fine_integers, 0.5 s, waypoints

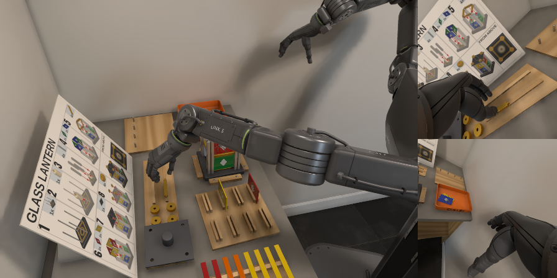R 400 -308 250, 0 1 -100, 95 -32 0, 81, tips 13 -10 103, 18 89 104, 3 90 105, -11 90 102, -24 88 86. L 723 129 68, -1 0 -100, -89 -45 1, 21, tips 13 -22 105, 17 -56 105, 3 -56 106, -10 -57 102, -23 -59 92. Base. Camera 450 691 695, 19 -75 -64, -97 -23 -1
40019,-30846,25045,-25504,-18272,-46,8060,1255,-1036,10329,1773,8899,10427,332,8962,10528,-1053,8990,10218,-2365,8784,8576,72332,12867,6804,26687,-16515,-74,2116,1279,-2241,10460,1748,-5623,10541,300,-5610,10568,-1033,-5714,10230,-2331,-5863,9186,0,0,0

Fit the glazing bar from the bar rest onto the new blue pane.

39990,-30876,25055,-25503,-18274,-48,8060,1252,-1034,10329,1775,8898,10428,330,8961,10529,-1056,8989,10218,-2367,8784,8577,72421,13011,2310,26499,-16879,-27,2119,1294,-2232,10459,1745,-5627,10539,302,-5625,10573,-1029,-5674,10225,-2334,-5876,9187,8,9,6
